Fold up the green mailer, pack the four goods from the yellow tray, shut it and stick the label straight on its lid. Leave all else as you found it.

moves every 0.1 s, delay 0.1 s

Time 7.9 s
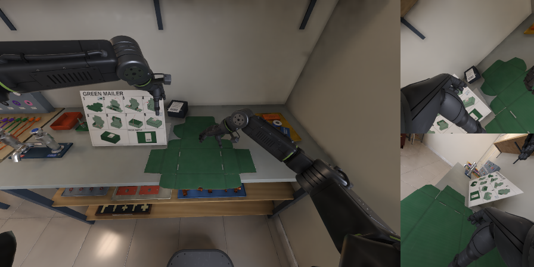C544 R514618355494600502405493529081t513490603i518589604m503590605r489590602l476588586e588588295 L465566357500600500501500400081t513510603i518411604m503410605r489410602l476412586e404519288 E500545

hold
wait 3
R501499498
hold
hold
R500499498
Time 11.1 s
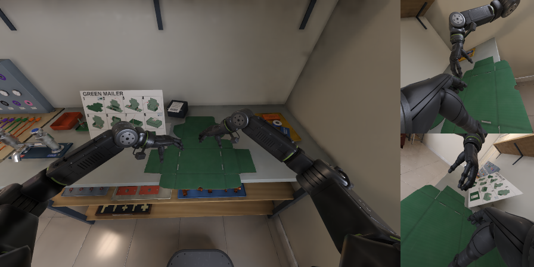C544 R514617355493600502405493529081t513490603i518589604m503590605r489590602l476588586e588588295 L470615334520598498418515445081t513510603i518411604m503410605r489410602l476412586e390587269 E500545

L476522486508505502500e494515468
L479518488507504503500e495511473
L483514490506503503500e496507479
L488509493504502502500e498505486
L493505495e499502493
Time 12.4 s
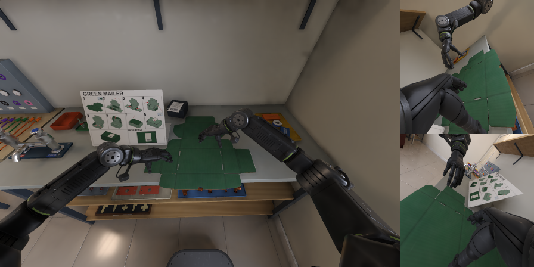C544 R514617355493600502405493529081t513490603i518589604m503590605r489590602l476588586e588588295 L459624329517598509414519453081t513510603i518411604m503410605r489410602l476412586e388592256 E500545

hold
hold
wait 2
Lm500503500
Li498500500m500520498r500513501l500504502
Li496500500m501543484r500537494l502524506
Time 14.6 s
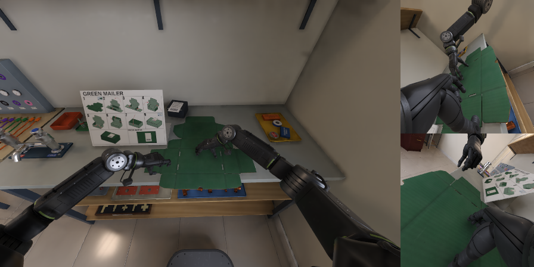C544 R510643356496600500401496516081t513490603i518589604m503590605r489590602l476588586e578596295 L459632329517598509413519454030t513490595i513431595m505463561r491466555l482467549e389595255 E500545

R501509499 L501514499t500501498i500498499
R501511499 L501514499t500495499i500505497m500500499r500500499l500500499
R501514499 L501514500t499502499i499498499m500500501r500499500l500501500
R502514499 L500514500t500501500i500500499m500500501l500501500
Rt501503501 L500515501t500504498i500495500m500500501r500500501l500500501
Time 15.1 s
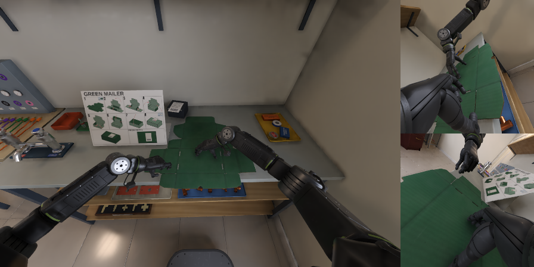C544 R509644357496600501401496516081t512487602i518589604m503589604r489590602l476588586e577596296 L459639330517598509413519454030t512491594i513432593m505463562r492466555l482468550e391597256 E500545

R503514499 L501515501
Rm500502502 L501514501t500501498
Rt501505502 L501510501
L501506501
Rt501505502
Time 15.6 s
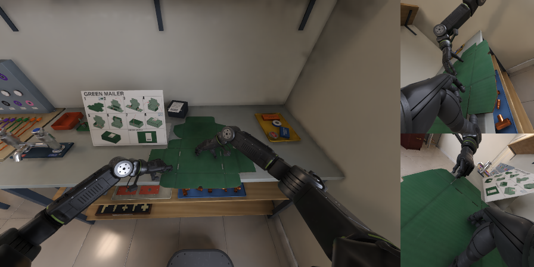C544 R509643357496600502401496516081t512488603i518589604m503589605r489590602l476588586e577596296 L459644330517598509413519454033t513492592i513430593m505463563r492466556l482467550e392599255 E500545

Rt501505502
Rm500502502
hold
Rt501505502
Rt501506502
L500500503
L500501504
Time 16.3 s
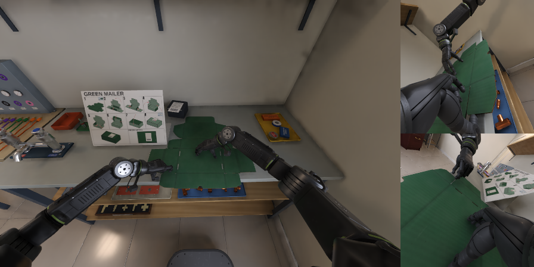C544 R509643357495600502401495516081t513489603i518589604m504590606r489590602l476588586e577596296 L459644330517598509413519454033t513492592i513430593m505463563r492466556l482467550e392599255 E500545

Rm499502501
R501515499m499502500
hold
hold
Rt502507502
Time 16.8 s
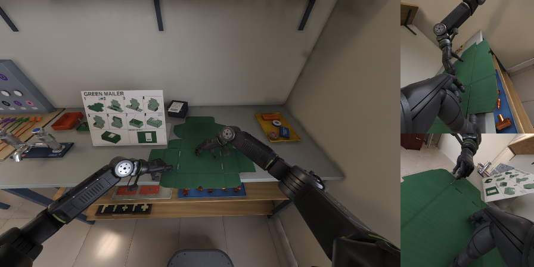C544 R509643357496600502401496516081t512488603i518589604m503589605r489590602l476588586e577596296 L459644330517598509413519454033t513492592i513430593m505463563r492466556l482467550e392599256 E500545

hold
L500502501
L500503501
Rt502508502 L500505501
L501507502
Rt502509503 L504506502
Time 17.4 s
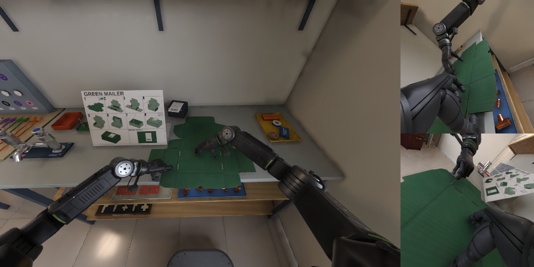C544 R509643357496600501401496516081t512488603i518589604m503590605r489590602l476588586e577596296 L459645330517598509413519454033t513492592i513430593m505463563r492466556l482467550e392600256 E500545

L507504502
L509503502
L510503502500500500500
L509499501
Rt503509503m500502502 L507493501
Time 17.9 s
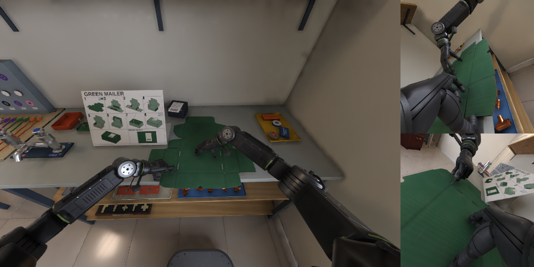C544 R510643357496600502401496516081t512489603i518589604m503590605r489590602l476588586e577596296 L461645331516598510413518454034t511493592i513430593m505463563r492466556l482467550e394601257 E500545

L507488501t503499501
L507484502t504497500
Rt502510503 L509483501t505496499
L512481501
Rm500503501 L516481501t506494498
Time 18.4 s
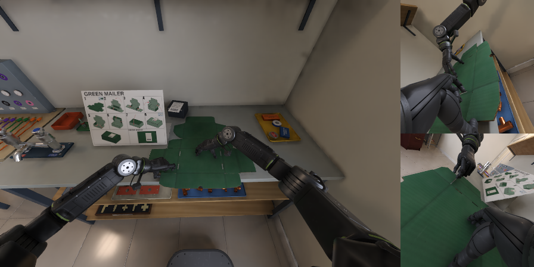C544 R510643357495600502401495516081t513489603i518589604m504589606r489590602l476588586e578596296 L463640330516598510413518454037t510496593i513430593m505463563r492466556l482467550e393599258 E500545

L520480502t507493498
Rt502511503 L527483502t507493497
Rm500504500 L534487502t507492497
Rt503511503m500504500 L539494502t507492498
L543502502t508493499
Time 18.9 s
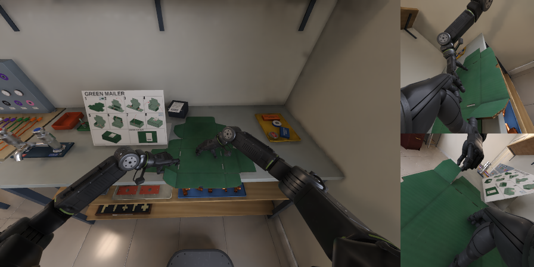C544 R510643358496600502401495517081t512488603i518589604m503589606r489590602l476588586e578596297 L471630331515598510413518454033t511492591i513430593m505463563r492466556l482467550e397601265 E500545

L542512502
L539518502t505502501
Rt504510503 L534518502t502504501
L529520501t500504501
L524526501t498504501
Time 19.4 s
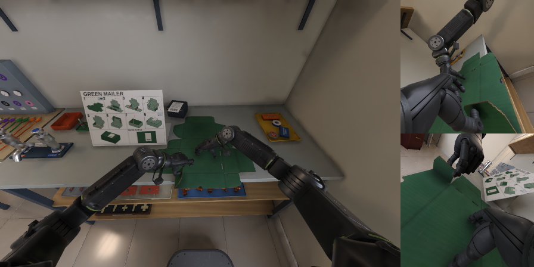C544 R509643357496600501401496516081t513490603i518589604m504591605r489590602l476588586e577596296 L487634330516598509413518454029t519488591i513430593m505463563r492466556l482467550e407608268 E500545

L518530501t497503501
Rm499501501 L511525501t496503501
Lt496502501
Rt503509502 Lt496502501
hold
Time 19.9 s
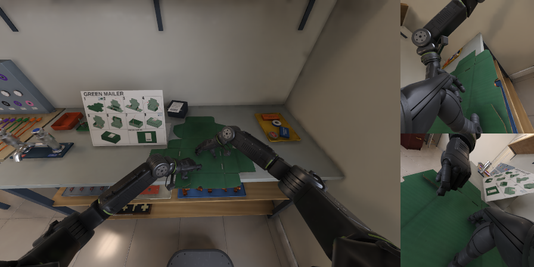C544 R509643357496600502401496516081t513490603i518589604m504591605r489590602l476588586e577596296 L493643330516598510413519454033t515492591i513430593m505463563r492466556l482467550e411612267 E500545

Lt496501501
hold
L498498502
Rm500501501 L493485502
L486471502
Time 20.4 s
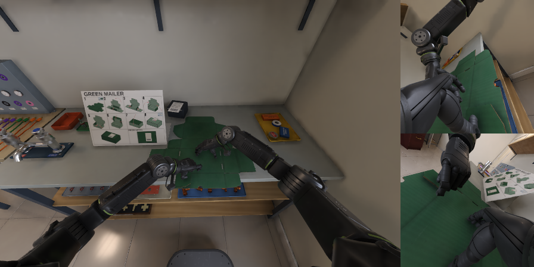C544 R509643357496600501401496516081t513489603i518589604m504590605r489590602l476588586e577596296 L492641330516598509413519454034t511493592i513430593m505463563r492466556l482467550e411611267 E500545

Rt503510503m499500501 L480462503
L476461504
L472464506t501499500
L468469512501503500500t502499500
L464481524504510501500
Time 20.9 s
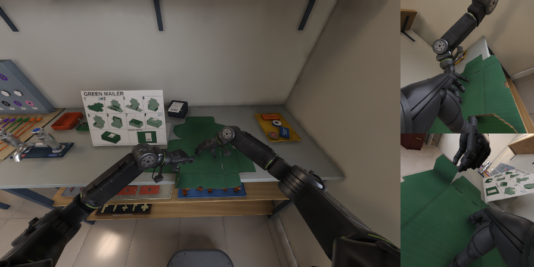C544 R509643357496600501401496516081t513489603i518589604m504590605r489590602l476588586e577596296 L482626332516598510413519454033t512492592i513430593m505463563r492466556l482467550e402603269 E500545

L461492536507516501500
L461501546509521501500
L463507551509520501500
L469513553507516501500
L475519555505511501500
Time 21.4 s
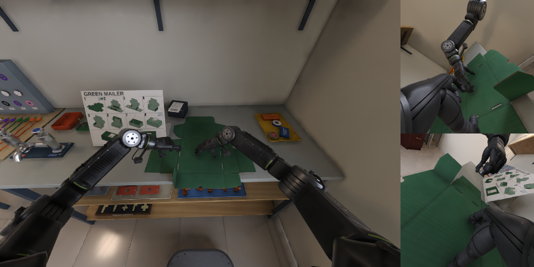C544 R509643357496600502401496516081t513489603i518589604m504590605r489590602l476588586e577596296 L466625350518597516404521481033t513492592i513430593m505463563r492466556l482467550e402597277 E500545

L482525556
L488530556
Rt502511503 L491533553
Rm499500501 L494534544
L497533529
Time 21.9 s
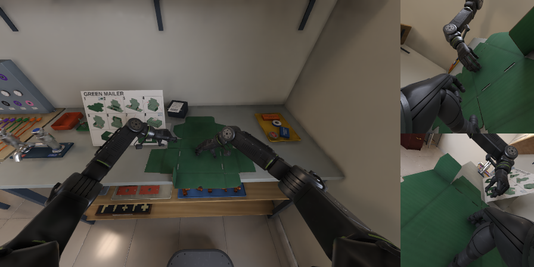C544 R509643357496600501401496516081t513489603i518589604m504590605r489590602l476588586e577596296 L460637373520596517403522486033t513492592i513430593m505463563r492466556l482467550e418594293 E500545

L499530514
Rm498500501 L501523505
L501515502
hold
L500504501
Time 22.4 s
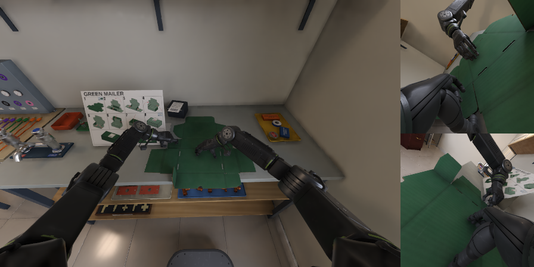C544 R509643357496600501401496516081t513489603i518589604m503590605r489590602l476588586e577596296 L460645376519597518403522486033t513492592i513430593m505463563r492466556l482467550e425593297 E500545

Rm498499501
hold
Lt500501500
Rm499499501
L503503500
L506503500
Rt503512503m499499502 L509503500t500501501
L510503501
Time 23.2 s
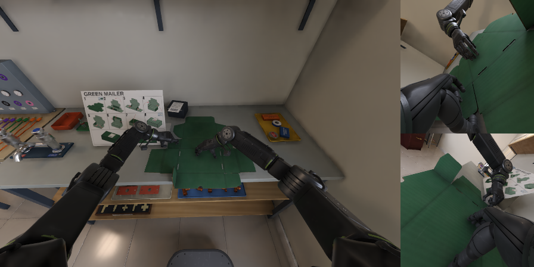C544 R509643357496600501401496516081t513489603i518589604m503590605r489590602l476588586e577596296 L461645376518597518403521486033t512492591i513430593m505463563r492466556l482467550e425594297 E500545

L509499501
L507493501
L507489500t501499501
L507485500
Rt502513503 L509483500t501496499
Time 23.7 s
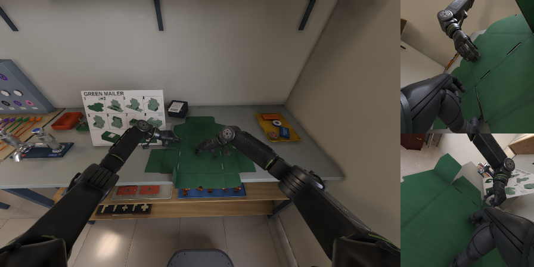C544 R510643357496600501401496516081t513488603i518589604m504590605r489590602l476588586e577596296 L463642376518597518403521486037t512496594i513430593m505463563r492466556l482467550e424594296 E500545

L511481501
L515480501t502494498
L520480501
Rt502514504 L527483501t502493497
L533488501t502492497
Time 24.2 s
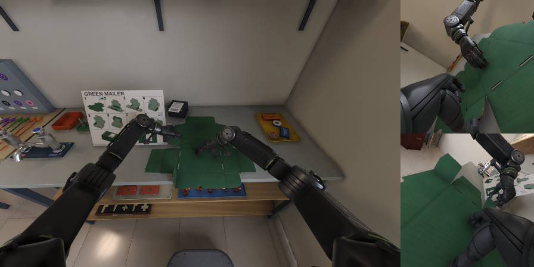C544 R510643357496600502401496516081t512488603i518589604m503589605r489590602l476588586e578596296 L468632377518597518403520486036t512495592i513430593m505463563r492466556l482467550e423592297 E500545

Rt503515504 L539494501
L542502501t504494499
Rm500500502 L542512501
L539519502
Rm501499501 L534525501t504506502
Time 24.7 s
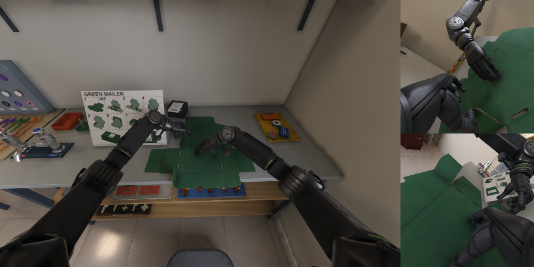C544 R509643357496600502401496516081t512491604i518589604m503591606r489590602l476588586e576596296 L483631376517597517403520486026t514485590i513430593m505463563r492466556l482467550e429593299 E500545

Rt504512503m500498501 L530524501t502506502
L524526500t500505502
Rt502512503 L518530501t498504502
Rm499498501 L511525501t497503501
Lt497502500
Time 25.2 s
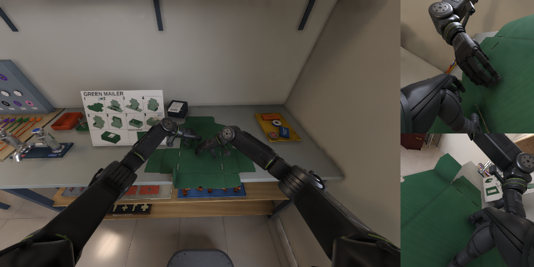C544 R509643357496600501401496516081t513490603i518589604m504591605r489590602l476588586e577596296 L493642376518597517403521486033t514492592i513430593m505463563r492466556l482467550e439595299 E500545

Rt502512503
Rm499497502 Lt498501500
Rm499497502
Rt502512503
L497497501
L492483501t498500501
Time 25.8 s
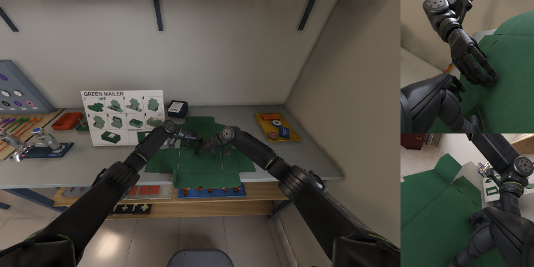C544 R509643357496600501401496516081t513490603i518589604m503590605r489590602l476588586e577596296 L493642376518597518403521486034t513493592i513430593m505463563r492466556l482467550e439595299 E500545

L485469501
Rt502512502 L478460500e471491500
L472460498t500499500e468490498
Rm498497501 L466464495499498500500t501499500
Rt502512503 L458472492497495500500
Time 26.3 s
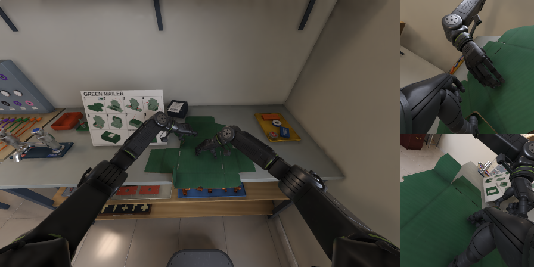C544 R509643357496600501401496516081t513489603i518589604m504590605r489590602l476588586e577596296 L484627375518597518403521485033t512493592i513430593m505463563r492466556l482467550e427592298 E500545

L448485487494488499500
L441498483491482498500
Rm498497502 L436508480490479498500
L437514478491480498500
L439522477493486499500
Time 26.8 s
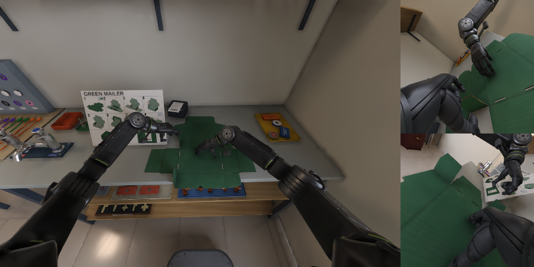C544 R509643357496600501401496516081t513489603i518589604m503590605r489590602l476588586e577596296 L460625368517598512410520460033t512492593i513430593m505463563r492466556l482467550e409594286 E500545

Rt502513503 L443529477
L447536478
L456539481
Rt502514504m499497502 L472539488
L486534494
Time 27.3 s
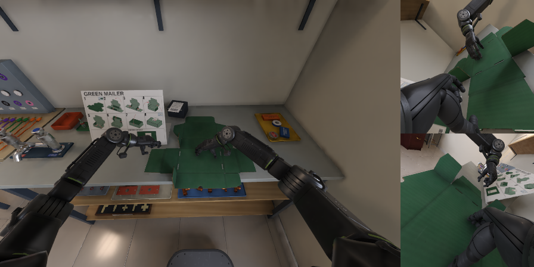C544 R510643357496600501401496516081t513489603i518589604m503590605r489590602l476588586e577596296 L439639359517598510413519454033t512492593i513430593m505463563r492466556l482467550e400597274 E500545

L496525499
L500515501
hold
L501504501
Lt501500500
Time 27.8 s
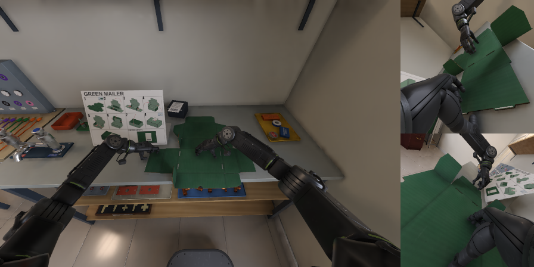C544 R509643357496600502401496516081t512490603i518589604m503590605r489590602l476588586e577596296 L437645358516598510413519454032t512492592i513430593m505463563r492466556l482467550e401599274 E500545

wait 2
L505503502
L508502502t501501501
L510502502
L510502502e500499501
L508497502
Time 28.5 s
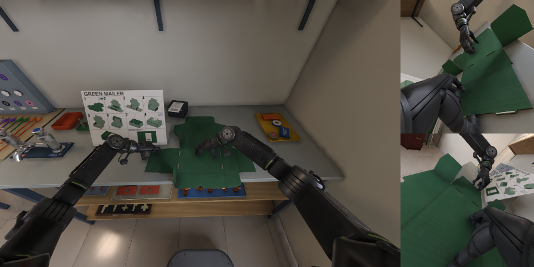C544 R509643357496600502401496516081t512490603i518589604m503590605r489590602l476588586e577596296 L439645358516598510413518454033t512492592i513430593m505463563r492466556l482467550e402599274 E500545

Rm500496503 L507492501t502501501
Rt503513503 L507488501
L507485501t503499500
Rm499497502 L508483501t504497499
L510482501
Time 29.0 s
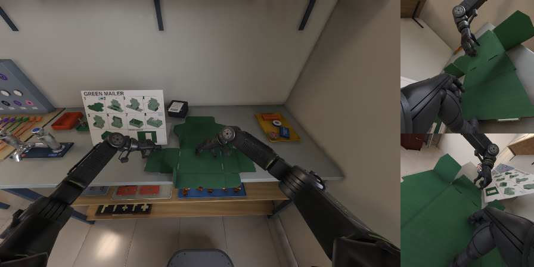C544 R510643357496600502401495516081t513489603i518589604m504589606r489590602l476588586e578596296 L441640358516598510413519455036t510495593i513430593m505463563r492466556l482467550e400597274 E500545

Rt502514503 L513481501t505496498
L516481501t505495498
Rm499498501 L521481501t506495498
L526483502t506494498
L531485502
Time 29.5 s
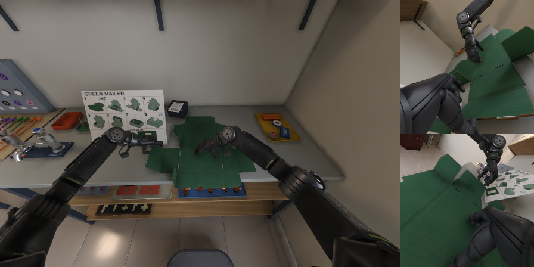C544 R510643357496600502401496516081t512488603i518589604m503589606r489590602l476588586e578596296 L446631358515598510413518455035t511494592i513430593m505463563r492466556l482467550e400595276 E500545

L534488501500499498500t506495499
Rt503515504 L529487501501499496500t505496499
Rm500498501 L522484501502499495500
Rm500498501 L518477501502500495500t503500501
L520472501t498503502
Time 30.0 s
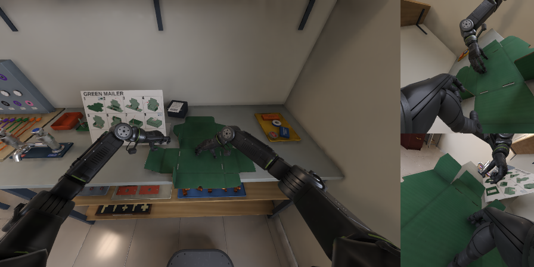C544 R509643357496600501401496516081t513490603i518589604m504590605r489590602l476588586e577596296 L456624358519597511414522454029t517488591i513430593m505463563r492466556l482467550e401596277 E500545

L526474501t496504502
L532478501t496503501
L536483501
Rm499497502 L538486502
L539490501
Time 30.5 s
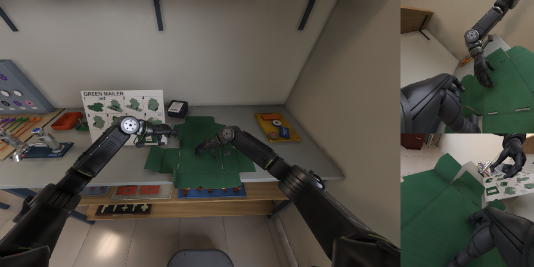C544 R509643357496600501401496516081t513490603i518589604m504590605r489590602l476588586e577596296 L470614358520597512414523455033t513492592i513430593m505463563r492466556l482467550e405595282 E500545

L539494502
Rt502513503 L538498501
L535500501
L525501501
hold
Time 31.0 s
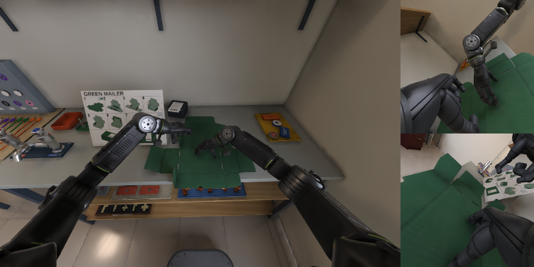C544 R509643357496600501401496516081t513490603i518589604m504590605r489590602l476588586e577596296 L485613358521597512414524455033t513492592i513430593m505463563r492466556l482467550e413596288 E500545

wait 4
Rm499496502
L499502501
Rt501513503
hold
hold
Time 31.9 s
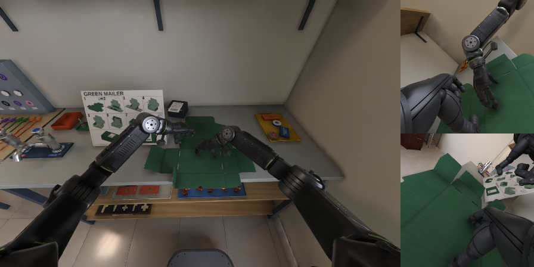C544 R509643357496600501401496516081t513490603i518589604m504590605r489590602l476588586e577596296 L485613358521597512414524455033t513492592i513430593m505463563r492466556l482467550e413596288 E500545

L477508501
L454515501499500501500
L435520501499500502500
Rm498496502 L430521501499500502500
L430522501499500502500
